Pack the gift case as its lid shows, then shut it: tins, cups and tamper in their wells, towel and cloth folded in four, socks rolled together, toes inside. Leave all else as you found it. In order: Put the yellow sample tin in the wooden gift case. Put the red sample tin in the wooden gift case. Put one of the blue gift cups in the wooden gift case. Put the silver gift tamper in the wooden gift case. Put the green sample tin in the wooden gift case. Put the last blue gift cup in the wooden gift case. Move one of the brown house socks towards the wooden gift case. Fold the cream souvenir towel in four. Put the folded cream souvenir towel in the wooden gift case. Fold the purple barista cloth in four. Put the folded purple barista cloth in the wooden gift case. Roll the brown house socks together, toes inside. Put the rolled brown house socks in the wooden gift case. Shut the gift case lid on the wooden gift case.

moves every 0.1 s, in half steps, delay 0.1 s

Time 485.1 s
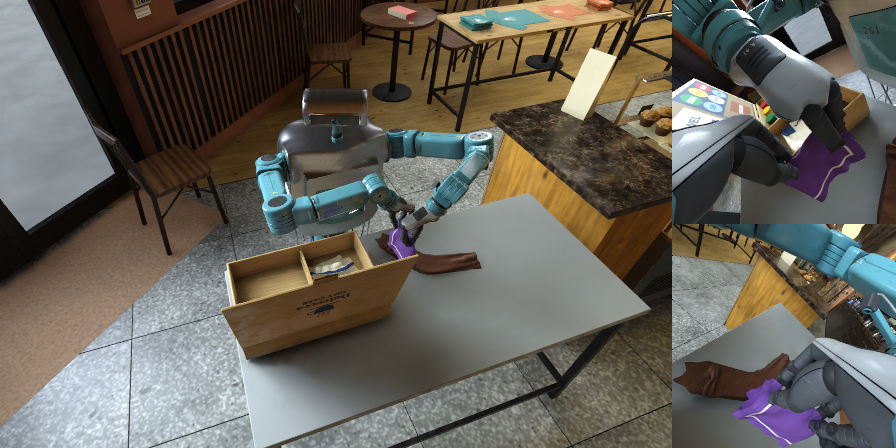C544 R551736488500600500594500534001t515535625i521551626m503552626e460697460 L557735469500600500594500533000t515463626i520448626m503448626e618693535

hold
hold
hold
hold
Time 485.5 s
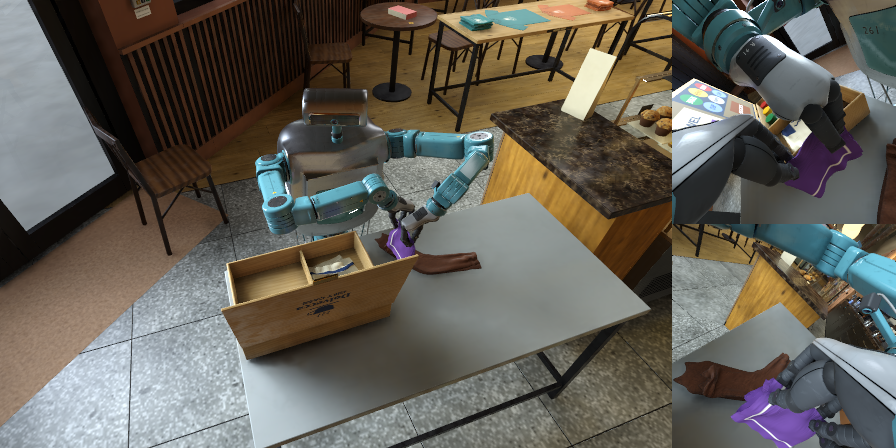C544 R551736488500600500594500534001t515535625i521551626m503552626e460697460 L557735469500600500594500533000t515463626i520448626m503448626e618693535

hold
hold
hold
hold
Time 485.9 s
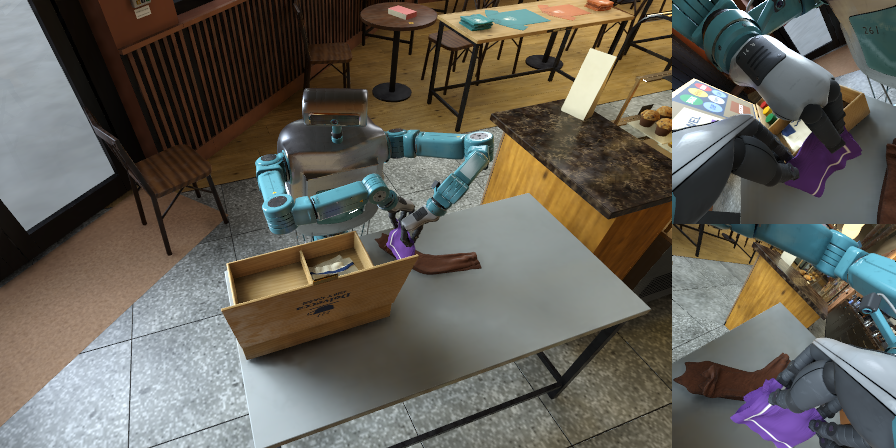C544 R551736488500600500594500534001t515535625i521551626m503552626e460697460 L557735469500600500594500533000t515463626i520448626m503448626e618693535

hold
hold
hold
hold
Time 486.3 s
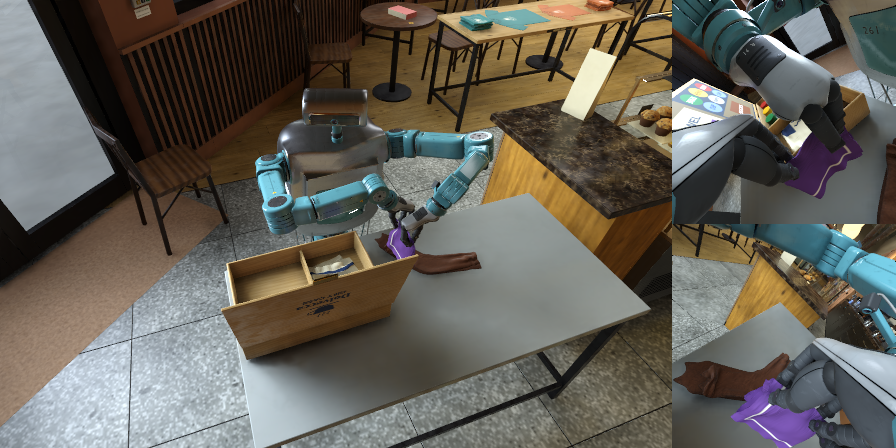C544 R551736488500600500594500534001t515535625i521551626m503552626e460697460 L557735469500600500594500533000t515463626i520448626m503448626e618693535

hold
hold
hold
hold
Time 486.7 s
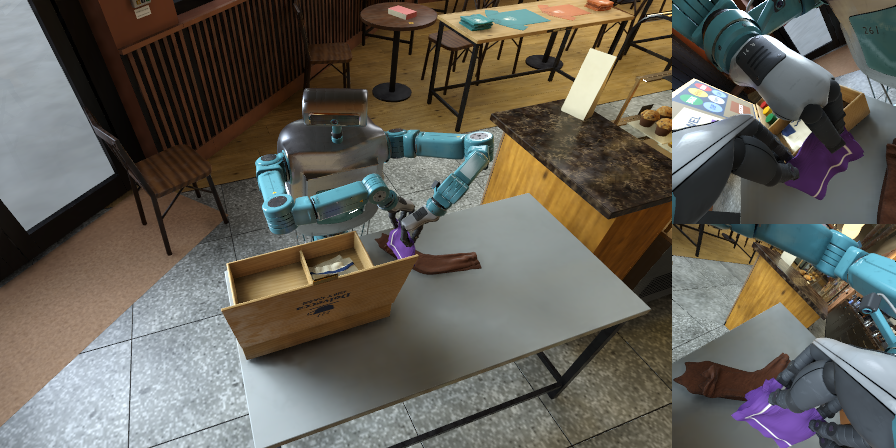C544 R551736488500600500594500534001t515535625i521551626m503552626e460697460 L557735469500600500594500533000t515463626i520448626m503448626e618693535

R493508499 L492508497
R483518496 L482518494
R470532491 L470534491
R461540488500502500500 L461542488
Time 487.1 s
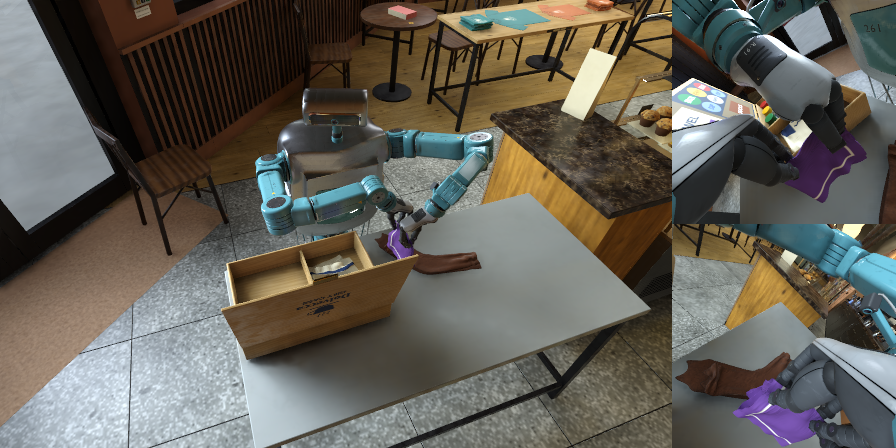C544 R549738488500600500594500534001t515535625i521551626m503552626e458698460 L556737469500600500594500533000t515463626i520448626m503448626e618694533

R453544487 L455544486
R453542487 L453542485
R454534482 L453536480e475506465
R453528480 L452530479e473504466
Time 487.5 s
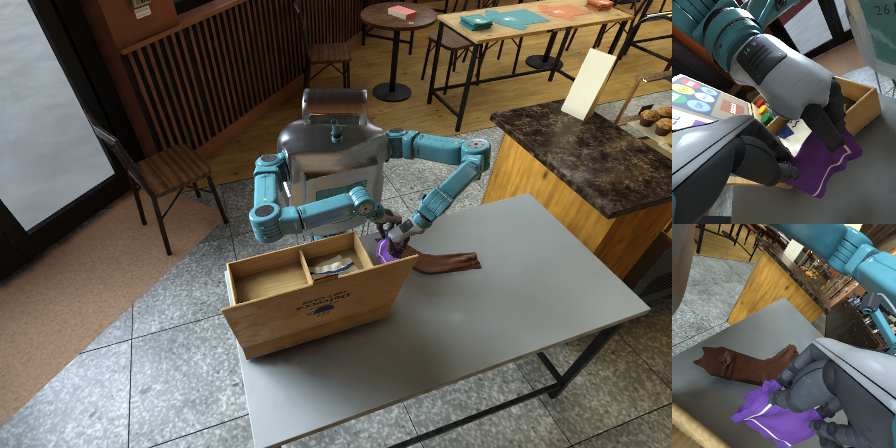C544 R540746485500600500595500533001t515535625i521551626m503552626e448704457 L546746466500600500594500533000t515463626i520448626m503448626e614697527

R450526479 L452526479e470504465
R450526479 L452526479e468504465
R453524480 L453526480e466506464
R454524482 L454524482e467508468
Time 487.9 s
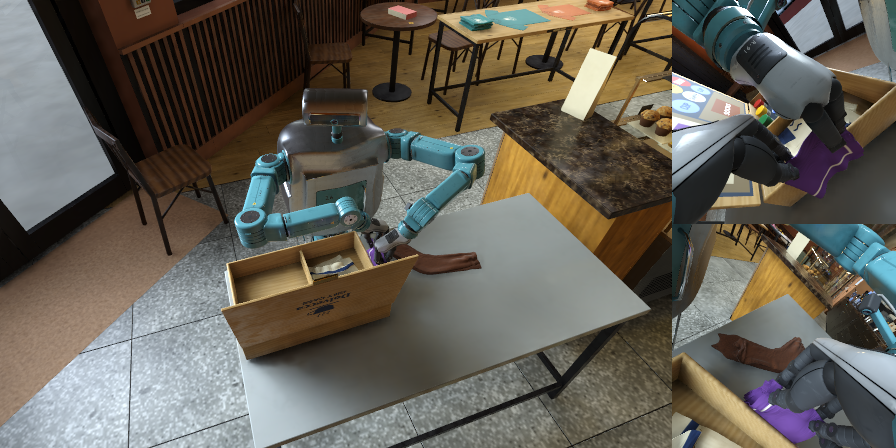C544 R530752480500600500595500533001t515535625i521551626m503552626e437708457 L536752461500600500594500533000t515463626i520448626m503448626e607697519

R455524484 L455524484e468508470
R455524484 L456524483e466508471
R457526485 L457526485e467512472
R460528486 L460528486e468512474
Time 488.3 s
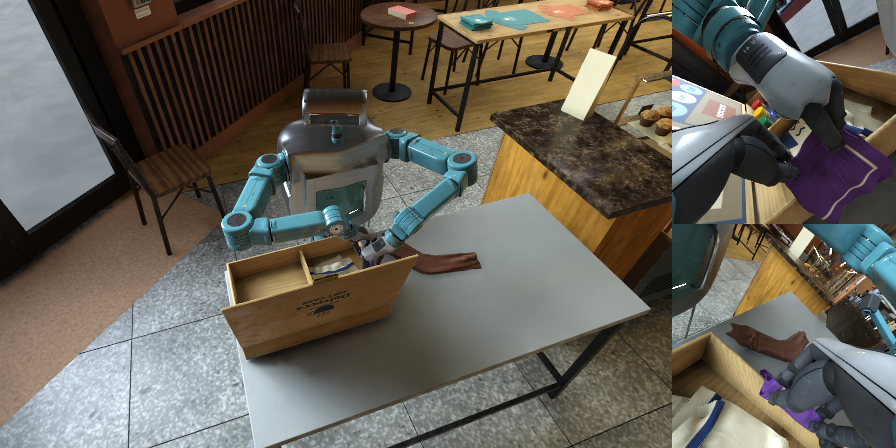C544 R521757477500600500595500533001t515535625i521551626m503552626e426712458 L527757458500600500594500533000t515463626i520448626m503448626e600699512

R462532487 L464532487e471514477
R467534488 L467536488e472516479
R469532489 L469534487e470516480
R470532491501500497500 L469532489501500497500
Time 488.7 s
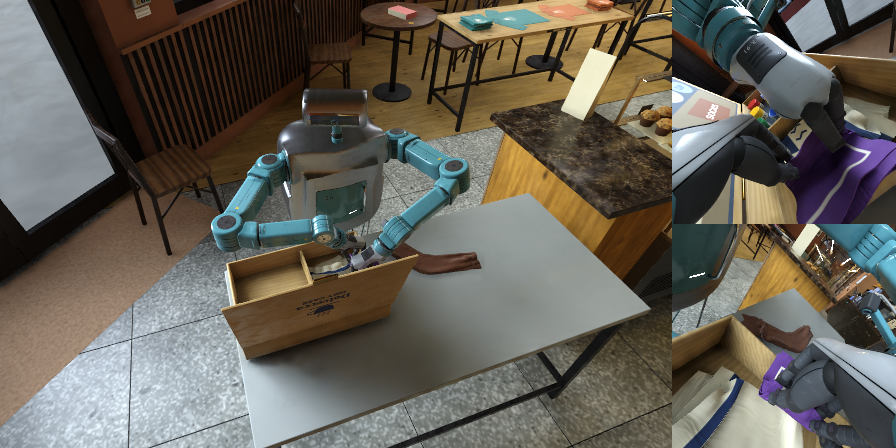C544 R512764474500600500595500533001t515535625i521551626m503552626e418715460 L518764455500600500594500533000t515463626i520448626m503448626e594702507

R469532489502500495500 L470530491501500493500
R469530489501500493500 L470530491503500490500
R470528491501500493500 L472528490503500490500
R473526492503500492500 L472528490503500490500
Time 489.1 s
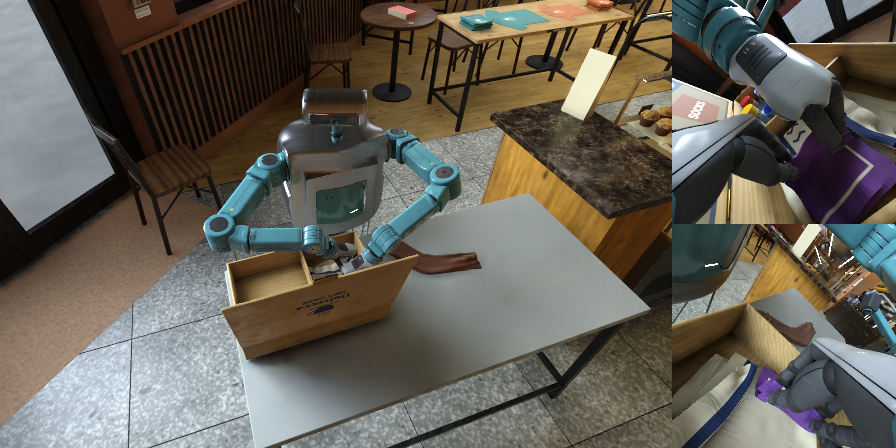C544 R505771472504600501594496533001t515535625i521551626m503552626e410720464 L512771453505600502594495533000t515463626i520448626m504449626e586705503

R475522491503500492500 L472524490504500488500
R475520491503500492500 L475520491504500488500
R475518491501500493500 L475516491503500490500
R475514491501500493500e473502518 L475516491503500490500
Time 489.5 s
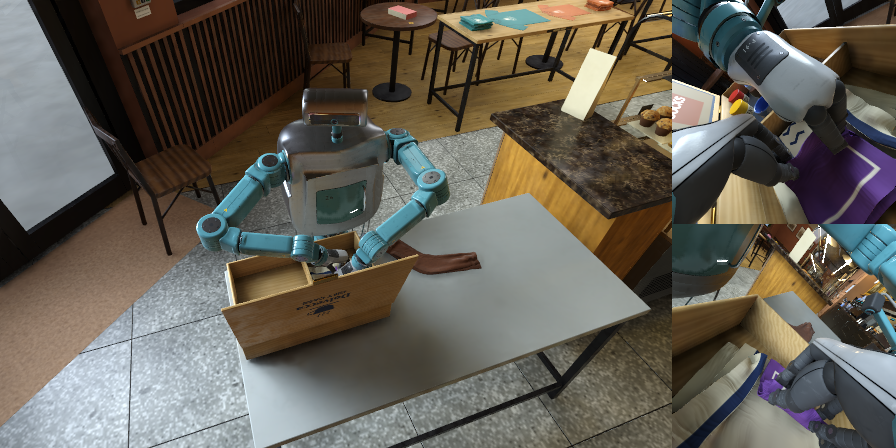C544 R500776470509600503594491533001t515535625i521551626m503552626e403723468 L507776451512599504594488532000t515464626i520448626m504449626e576706499

R475514491501500493500 L475516491503500490500
R477514490502500495500 L477514490503500490500e457520490
R482512494502500495500 L482510492503500490500e465522493
R488508496 L488508496e476514495
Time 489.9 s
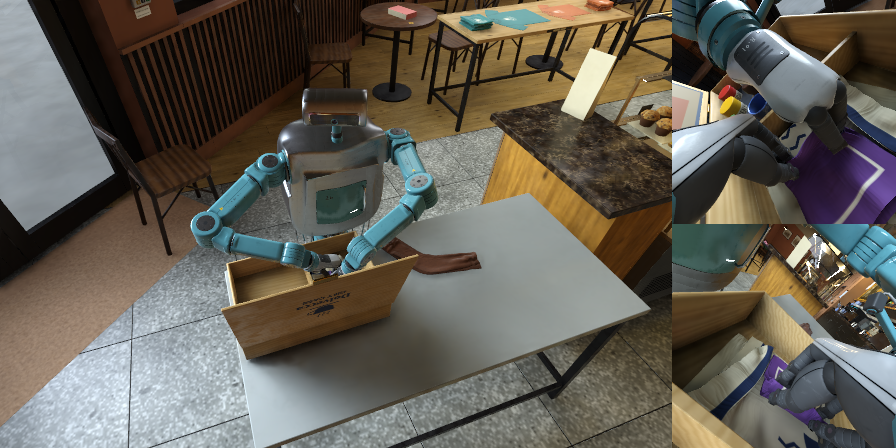C544 R495779468515599505593485532001t515535625i521551626m503552626e398724472 L501779449520598507592479532000t515464626i520448626m504449626e566709497

Le488508498
hold
L500500500500500500500
hold
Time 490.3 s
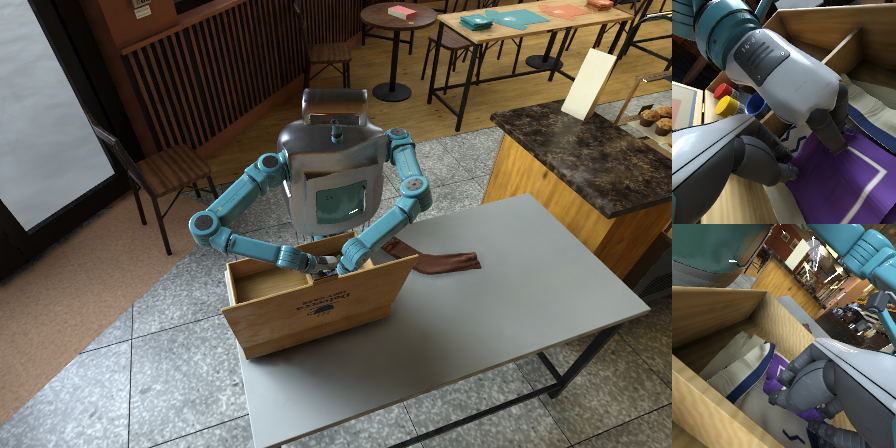C544 R493780468516599505593483532001t515535625i521551626m503552627e396725473 L499780449522597508592476532000t515464626i520448626m504449626e563711497

Rt503529488i498481491
Rt502521492i499487495m501495496 Lt502478491i500511495m501505496
Rt501508497i500500499m501503498 Lt500493496i500499498m501496498
Rt500498499i499510500m501509499 Lt500503498i500491499m500490499
Rt500496499i500514500m500509499 Lt499506499i500491499m500491499
Ri500515499m500508500 Lt499507500i500491500m500493500
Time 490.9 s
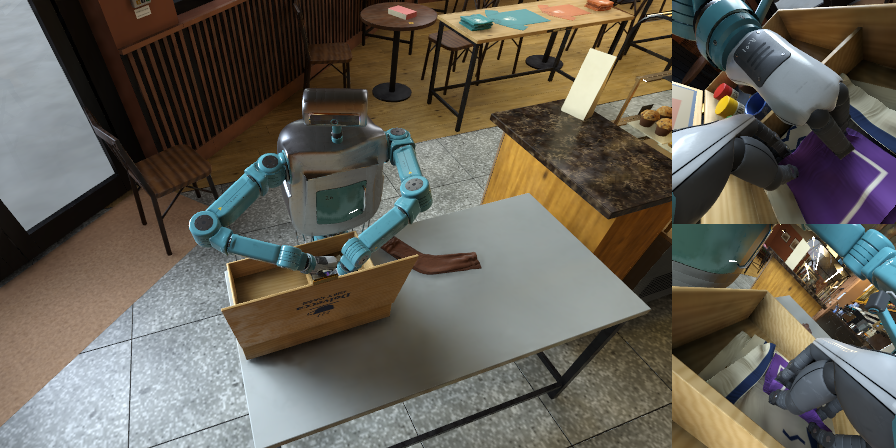C544 R493780468516599505593483532006t515535624i521555626m504558625e396725473 L499780449522597508592476532006t516463624i521443625m504442625e563711497

Ri500506499m500503500 Lt500504501i500496501m500497501
Rt500499500i500499499 Li500499501m500500501
Ri500496500m500499500 Li500501500
Rt500506499i500498499 Lt500499500
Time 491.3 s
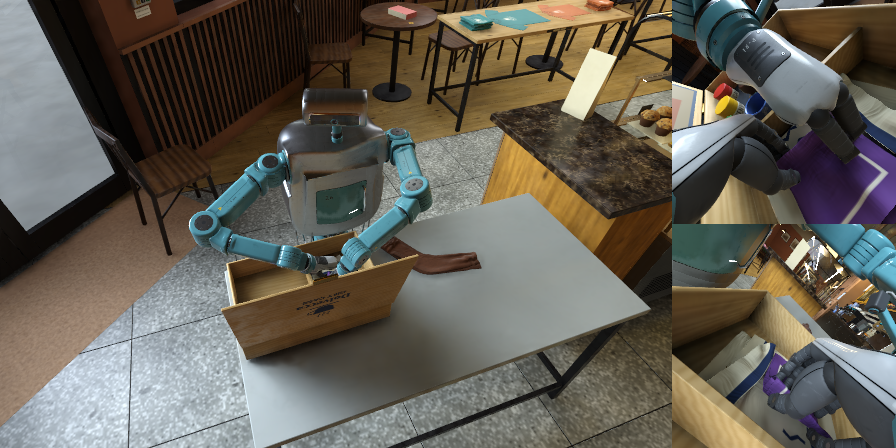C544 R493780468516599505593483532017t515532624i521565625m504563625e396725473 L499780449522597508592476532017t515469625i521437626m504437626e563711497

Rt501512497i500495498m500497499 Li500501500
Rt501517495i500492497m500495498
Rt501512496
Rt501505498i500497499m500498499
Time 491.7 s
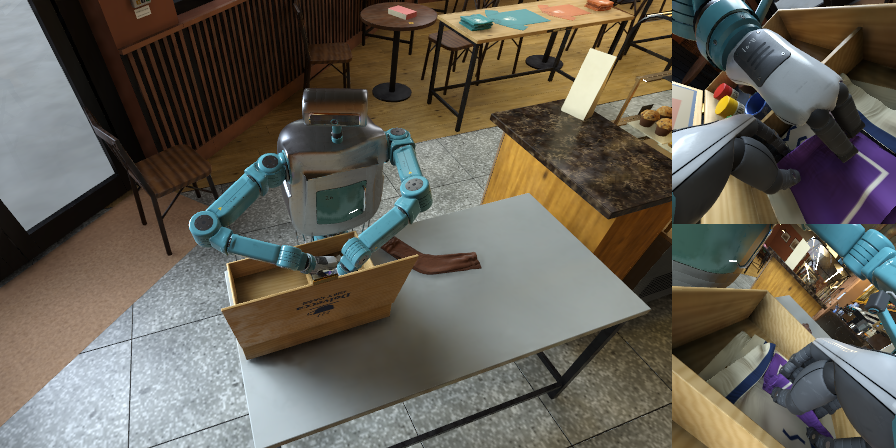C544 R493780468516599505593483532002t516542622i521559623m504559624e396725473 L499780449522597508592476532015t515468625i521438625m504438626e563711497

Rt500502499i500499500m500499500
Rt500500501i500500501m500500501
R497500499t500498501i500502501m500501501 L499500498
R496498500t500498501 L497498497501500502500e500512500
R493496499499500503500m500499500 L493496499498500505500e506514500
R490492496500500504500t500498500 L490494497497500508500e512514502
R487490495499500507500m500499500 L490490496496500512500e516520502
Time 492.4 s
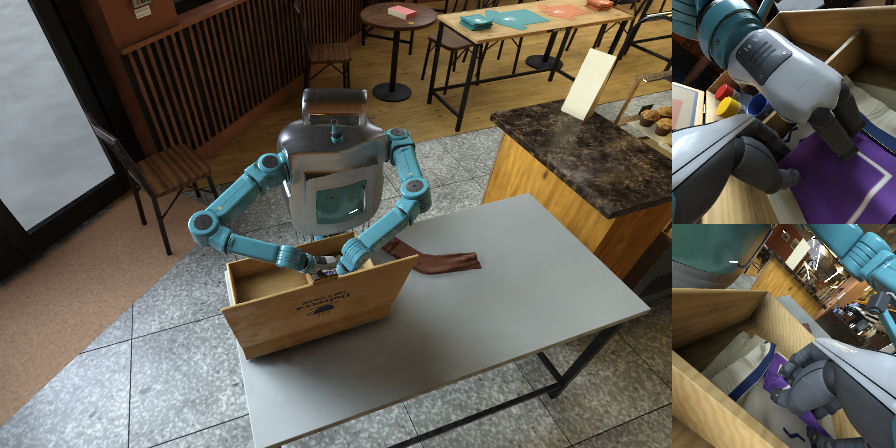C544 R492780467515599505593484532006t515539623i521561625m504560625e396724473 L499780448521598507592478532015t515468625i521438625m504438626e564713497

R487490495496500512500t500498501m500501501 L487488495494500518500e521526504
R488488496495500515500m500501500 L488488496493500520500e526530506
R490486497493500516500i500501501 L490488497493500520500e529534508
R490480497495500515500 L492480497494500518500e524524505
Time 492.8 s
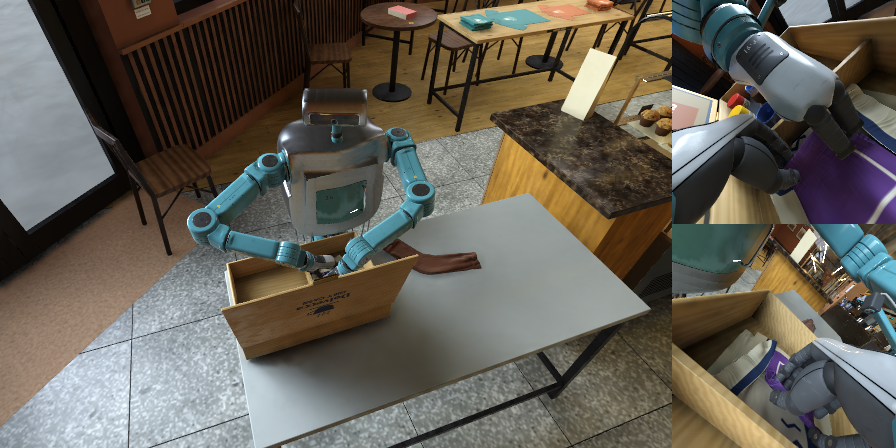C544 R489778466508600503594492533008t515537624i521561625m504560625e396722473 L496778447509600503594490533015t515468625i521438625m504438626e568718498

R492468497497500510500 L492468497496500512500
R493456499498502505500t500495500m500502500 L495456498496500506500
R492450501 L500450500499500503500
R490442506500506500500 L515442500499496503500
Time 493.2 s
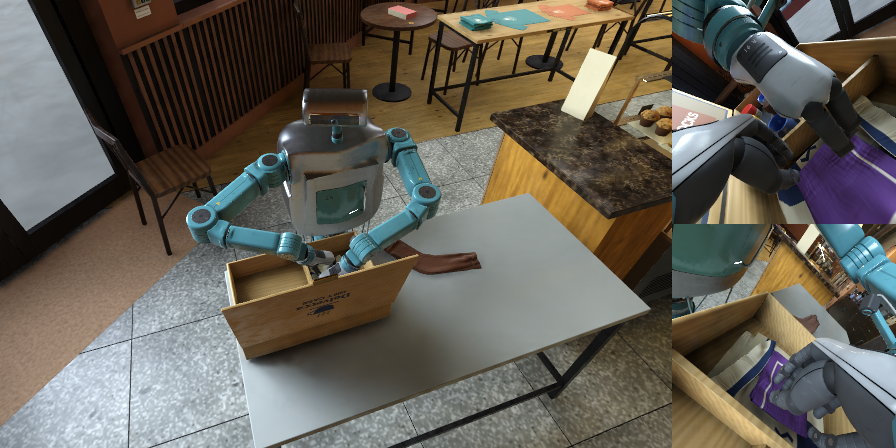C544 R487771466500600500595500532010t515536624i521562626m504560625e396718472 L494771447500600500594500533015t515468625i521438625m504438626e572719498

R485438515500514500500 L532436504500492504500
R481436523500518500500 L544430508498488505500
R482434525502520499500 L549430508498486505500e556460520
R480434525502520499500 L551430507498486505500e555460523
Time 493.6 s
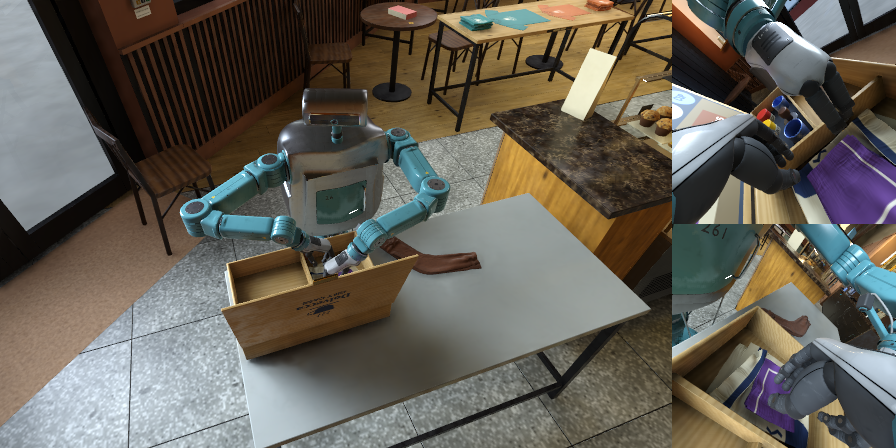C544 R484758469500600499597500524015t515532624i521562626m504562625e392713475 L499758447497600499593503538015t515468625i521438625m504438626e579713500

R479434524500520500500 L551432507499488507500e551466524
R484444519501516502500 L542444507498490505500
R489460515501512502500 L530458505499492503500
R492478508500506500500 L518476501501494502500
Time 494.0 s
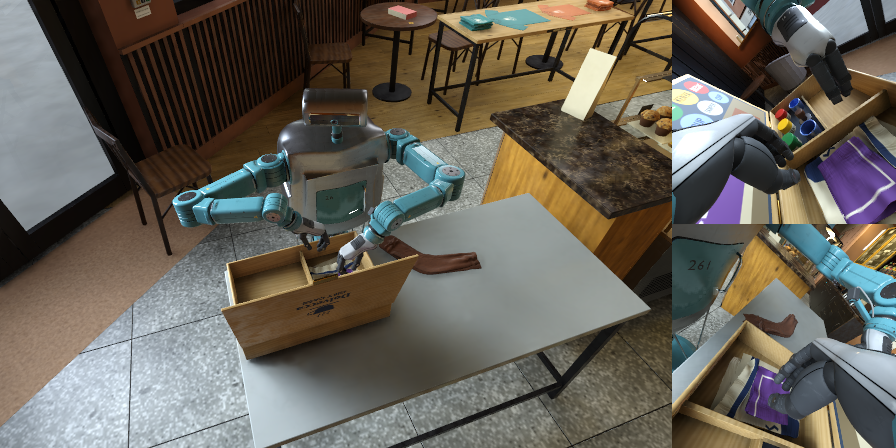C544 R480745474500600500600500510015t515532624i521562626m504562625e387709480 L510744449493600496588508546015t515468625i521438625m504438626e590705505

hold
L500500500500500500500
L500500500
L500500500
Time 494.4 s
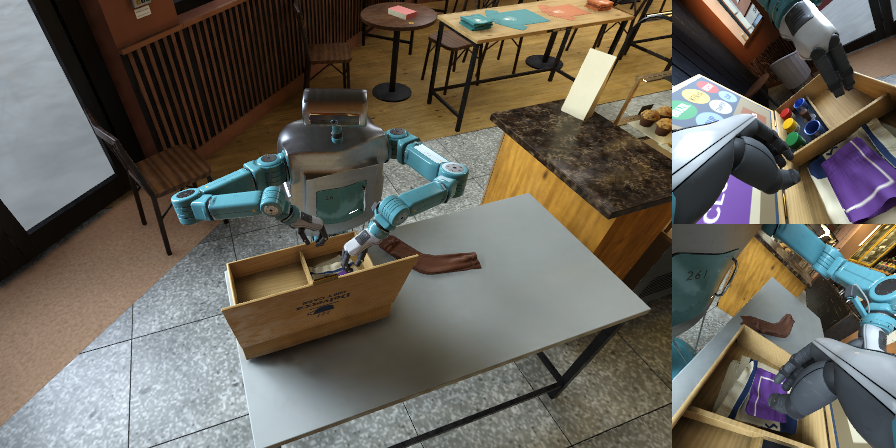C544 R479742475500600500600500507015t515532624i521562626m504562625e386708481 L512741449492600496587509549015t515468625i521438625m504438626e592704506

B500502500
B499508499
B499516499
B498524498
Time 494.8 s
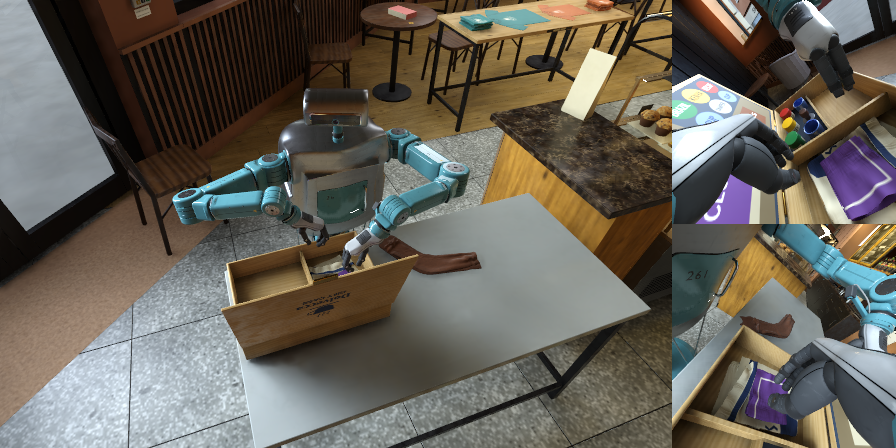C544 R481742475500600500600500507015t515532624i521562626m504562625e387708482 L513741450492600496587509548015t515468625i521438625m504438626e593704507

B498531498
B497538497
B496545496
B496550496
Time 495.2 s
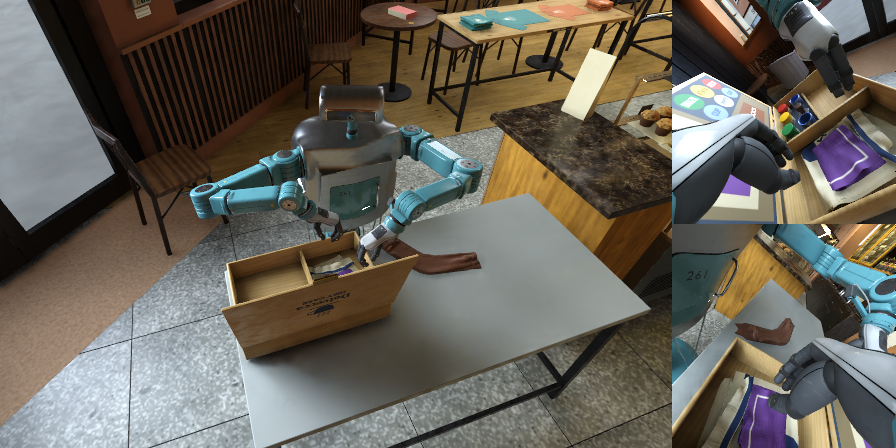C544 R494742481500600500600500506015t515532624i521562626m504562625e399708488 L526741455492600496588509547015t515468625i521438625m504438626e605704511

B496555496
B496560495
B495563495
B495566495
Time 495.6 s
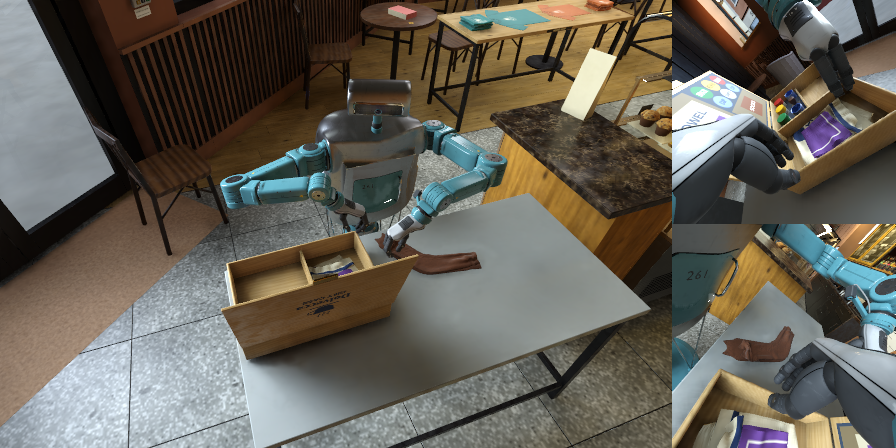C544 R513742490500600500600500505015t515532624i521562626m504562625e420708499 L545741464492600496588509546015t515468625i521438625m504438626e626704519

B495568495
B495569494
B495569494
B495568495
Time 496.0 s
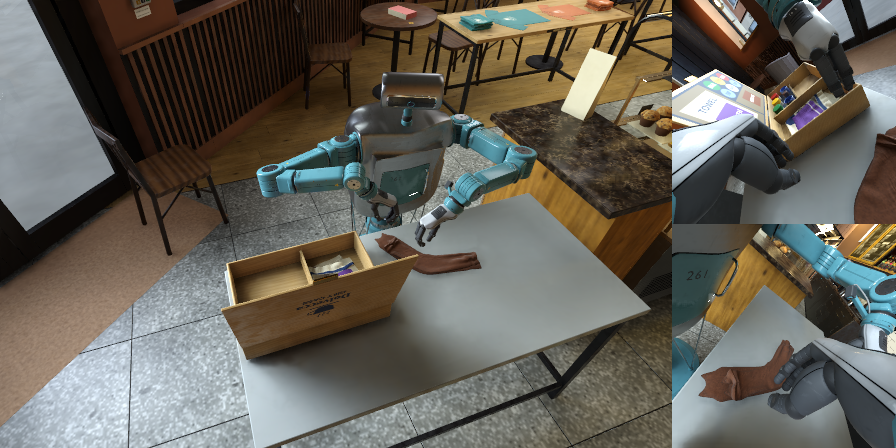C544 R543742503500600500600500503015t515532624i521562626m504562625e446708512 L574741476492600496589509545015t515468625i521438625m504438626e653704529

B495567495
R500500500 B495564495
B495561495
B495556496
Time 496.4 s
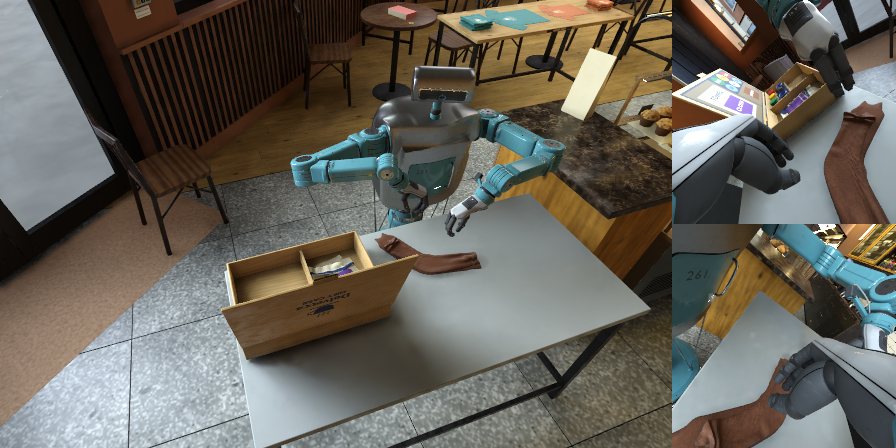C544 R569742514500600500600500502015t515532624i521562626m504562625e473708525 L600741487492600496590509543015t515468625i521438625m504438626e680704538

B496551496
B497546496
B497540497
B497533498
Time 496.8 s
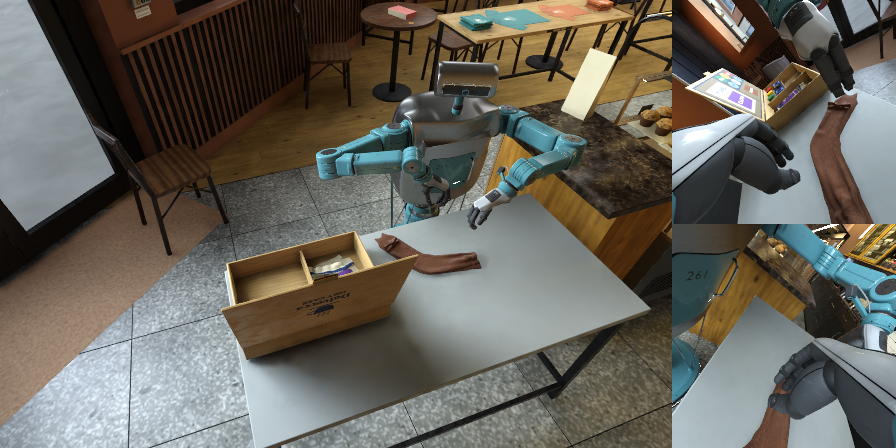C544 R588742522500600500600500500015t515532624i521562626m504562625e494708534 L619741494492600496590509542015t515468625i521438625m504438626e701704545

B498526498
B499519498
B499511499
hold
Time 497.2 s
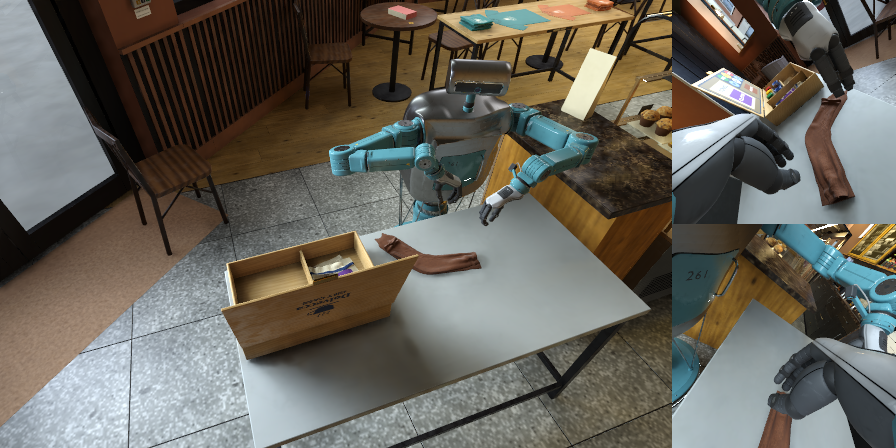C544 R598742526500600500600500500015t515532624i521562626m504562625e505708539 L629741498492600496590509542015t515468625i521438625m504438626e712704549

hold
hold
hold
hold
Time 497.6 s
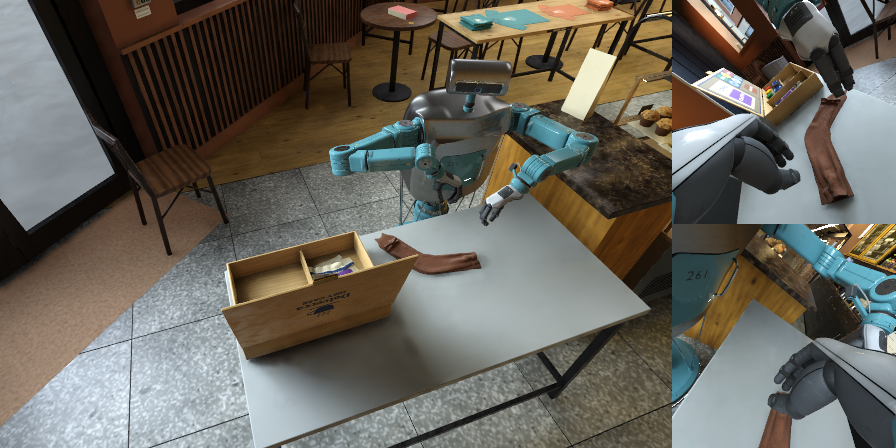C544 R598742526500600500600500500015t515532624i521562626m504562625e505708539 L628741498492600496590509542015t515468625i521438625m504438626e713704549

hold
R491504495500502500500t500499500i500501500m500501500 L499502503
R480510489500506500500t500493500i500507500m500507500 L497506508500502500500
R462520477499512498500 L493512516499504503500
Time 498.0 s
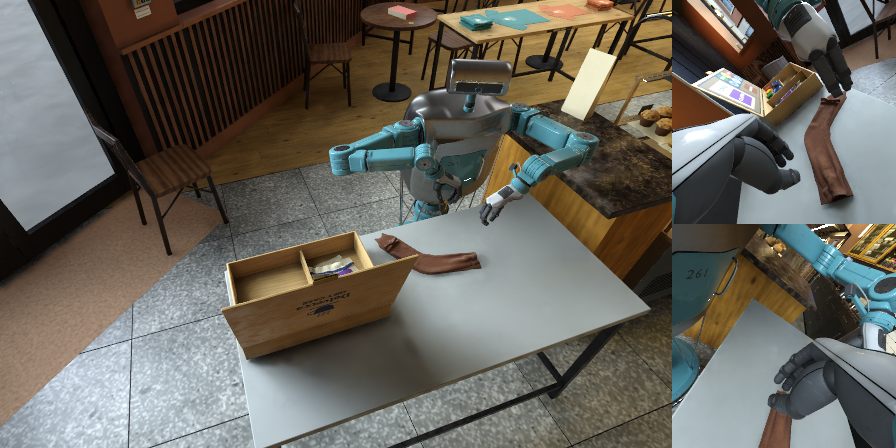C544 R597742526500600500600500499016t515531624i521562626m504563625e505708540 L628741498492600496591509542015t515468625i521438625m504438626e713704549

R448526467499516498500t500494500 L491518521499504503500
R439530462501518497500 L491522525499504503500
R436532459499520498500i500501500 L489522526499506503500
R434534460499520498500 L490522528500506504500
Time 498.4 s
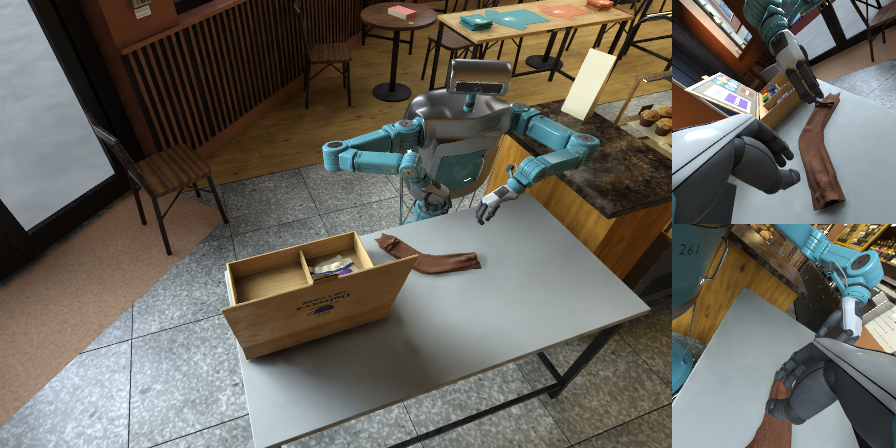C544 R585748519502600500599498487029t515525624i521569626m504569625e499711550 L627745503490599496592511538015t515468625i521438625m504438626e715706550

R432534461499520498500 L487522527500504504500
R432534467498522496500 L485522528499504503500
R434534475498524494500 L481522527497506503500
R432534487498528494500 L475524528498506505500
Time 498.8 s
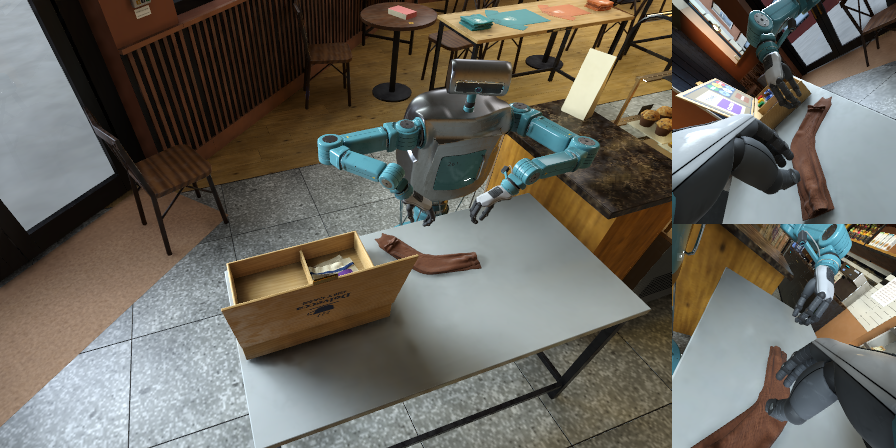C544 R573755512504600499596496473030t515524624i521569626m504569625e493712562 L624749508487599495592513536015t515468625i521438625m504438626e716710551

R434532497496528495500 L470526527499506507500e494512496
R434532501495528493500e485500580 L468526528498506505500
R434532503494528492500 L468524528498506505500
R439532510494528492500 L472524527498506505500
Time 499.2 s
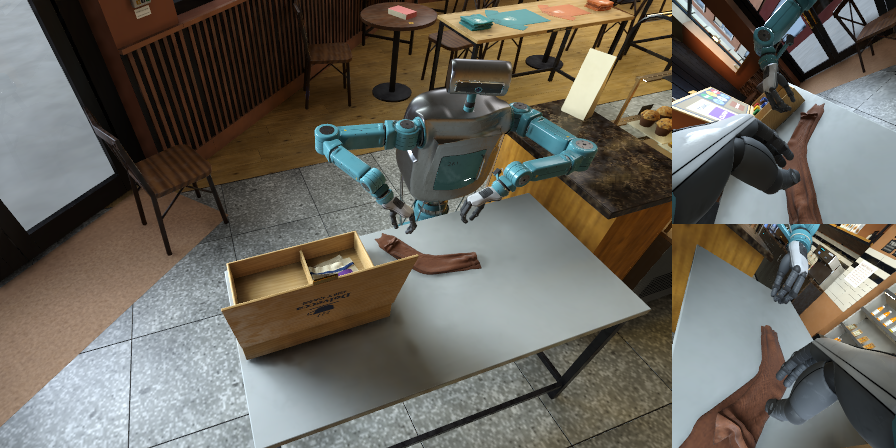C544 R559762510508600495589491454030t515524624i521569626m504569625e490711578 L618754514483598494593518531015t515468625i521438625m504438626e716712550

R449532517497524493500 L473524524500506504500
R461526525494518492500 L477520518500506504500
R469524534492514490500 L478516515500506504500
R476522540492512490500 L482514514500506504500
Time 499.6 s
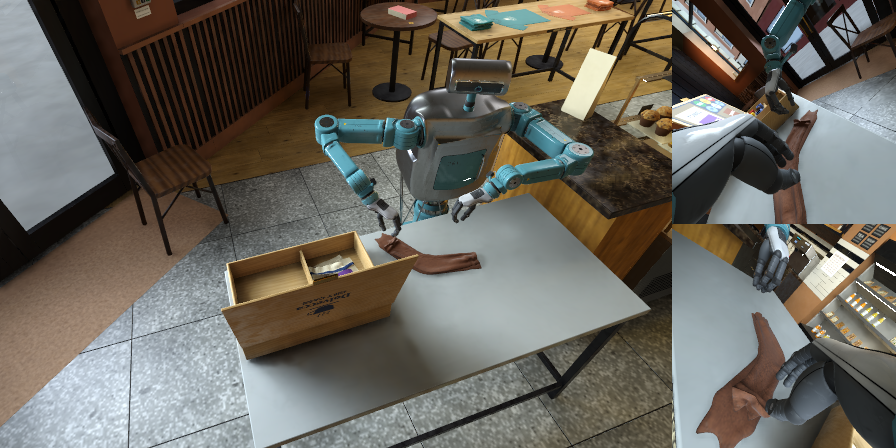C544 R547769514514598489577482439030t515524624i521569626m504569625e489711593 L611759520479598494594522526015t515468625i521438625m504438626e713716549

R479522539494510492500 L483512511500506504500
R485516528495508493500 L488510507499504503500
R492510516 L493506505
R497504508499502498500 L497502503
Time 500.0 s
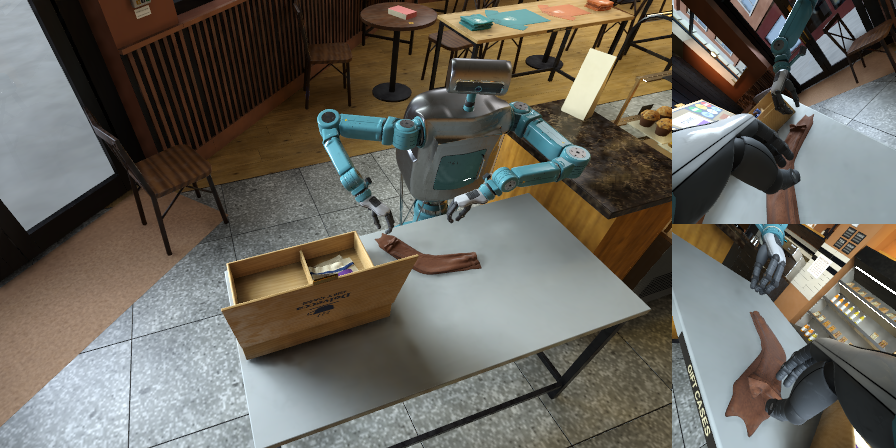C544 R543772520519597483572475435030t515524624i521569626m504569625e492712607 L608762522477597495594524523015t515468625i521438625m504438626e712719549

hold
hold
R502508499504500505500t500502500i500498500m500498500
R504516498508500510500t500503500i500497499m500499500
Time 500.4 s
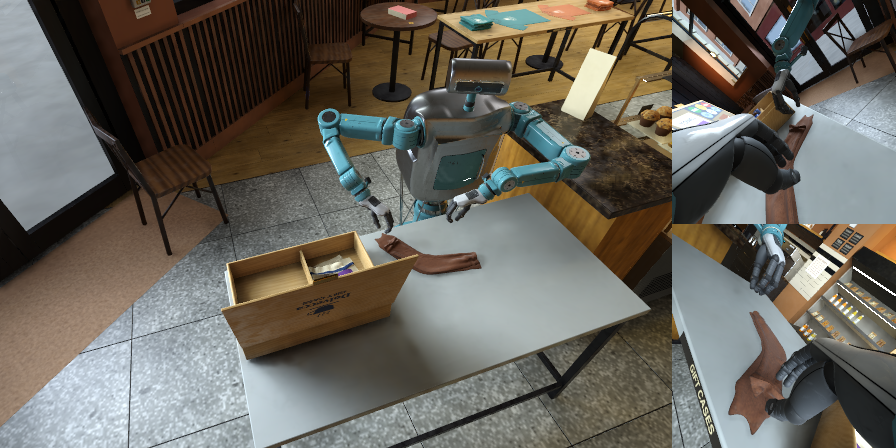C544 R543773521519597483571474434030t515524624i521569626m504569625e492713608 L608762522477597494594524523015t515468625i521438625m504438626e711719549

R508526499513500516500t501511498i499492498m500497499
R512536497517500519500t500502500i500498500m500499500e490472439
R513536495516500517500t501508498i500495499m500497499e492486438
R509532496512500514500t500496501i500503501m500500501
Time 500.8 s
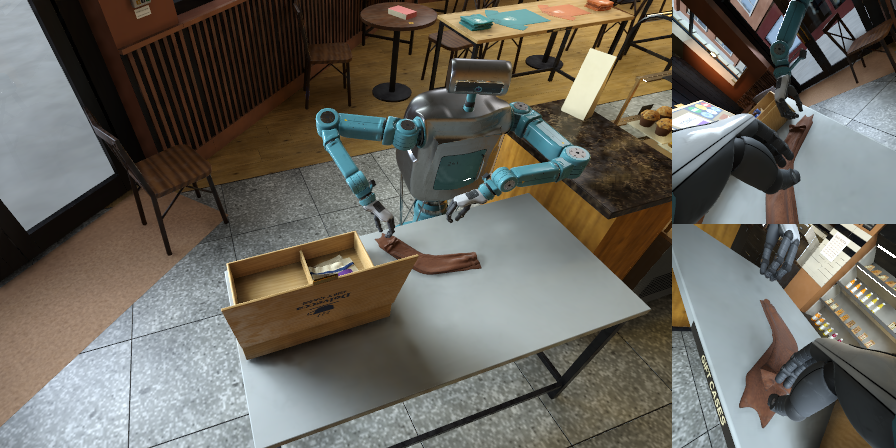C544 R544780521508599493573490433020t515531623i521564625m504566625e490707599 L608762522477597494594524523015t515468625i521438625m504438626e711719549

R506524498508500510500
R506520498504500505500
R505520496503500503500
R503518497503500503500
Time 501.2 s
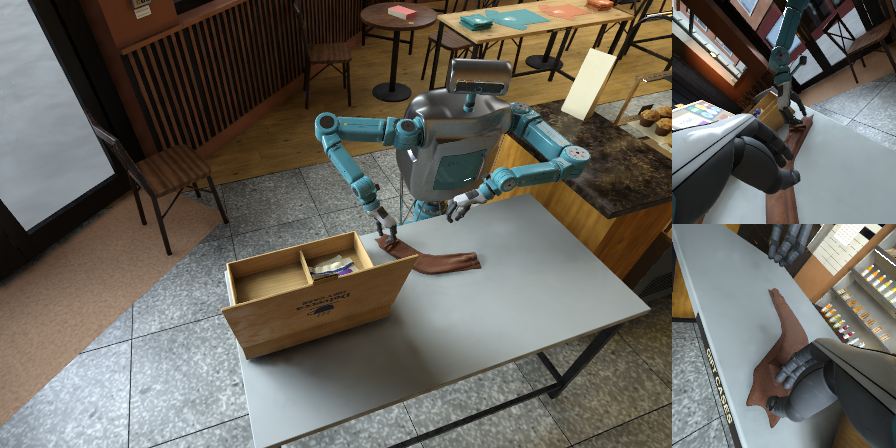C544 R545784521502600498574498432023t515528624i521566625m504567625e489707591 L608762522477597494594524523015t515468625i521438625m504438626e711719549

R501514497
R500510500
R500506500
Ri500502500
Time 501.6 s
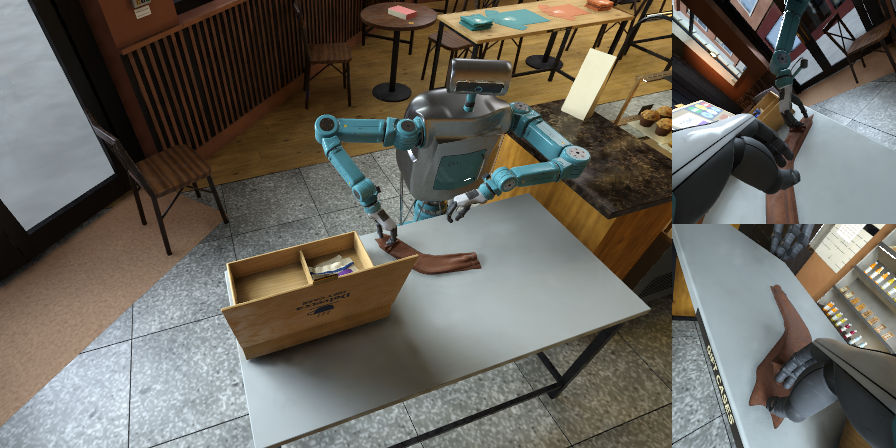C544 R546787520501600499574499432023t515527624i521565625m504566625e489707588 L608762522477597494594524523015t515468625i521438625m504438626e711719549

Rm500501500
Ri501503501
hold
Rt500503500i500501501m500498500
Rt500505500i500497501m500495500
hold
Rt500504500i500496500m500495500
Rt500504500i500494500m500495500
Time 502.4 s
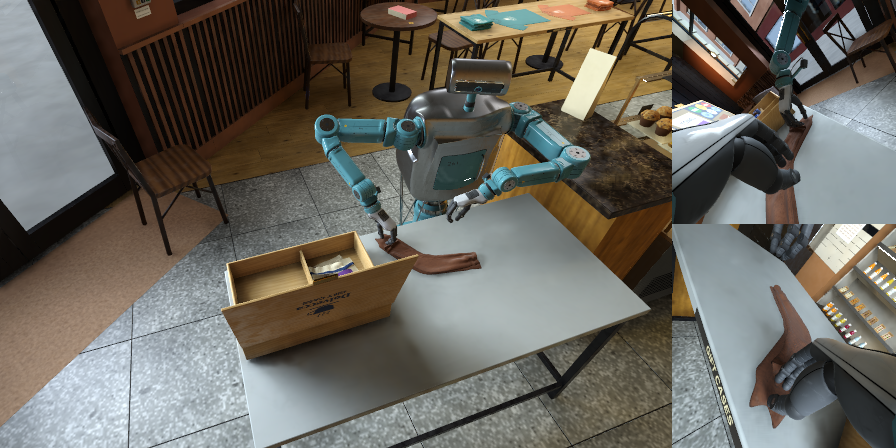C544 R546787520501600499574499432017t515531624i521563626m504563625e489707588 L608762522477597494594524523015t515468625i521438625m504438626e711719549

Rt500504500m500495500
Rt500504500i500494500m500495500
Rt500504500i500500499m500495500
Rt499504500m500495500
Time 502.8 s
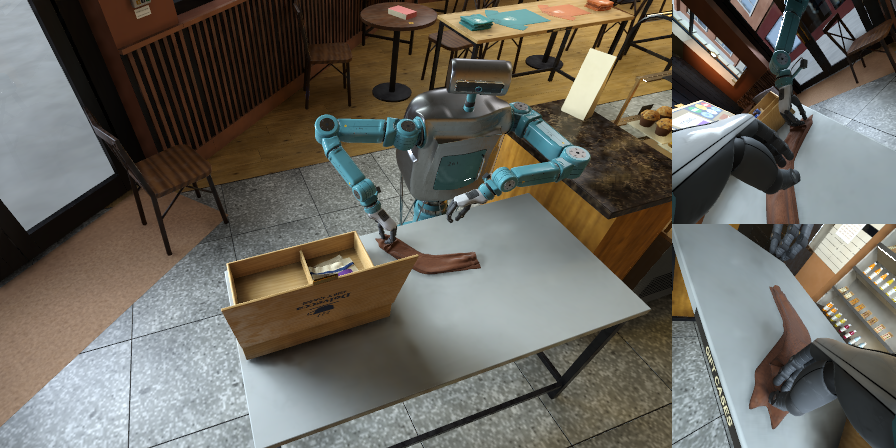C544 R546787520501600499574499432007t516535624i521559626m504557625e489707588 L608762522477597494594524523015t515468625i521438625m504438626e711719549

Rt499504500i500502500m500495500
Rt500504500m500495500
Rt500505500i500502501m500494500
Rt500505500
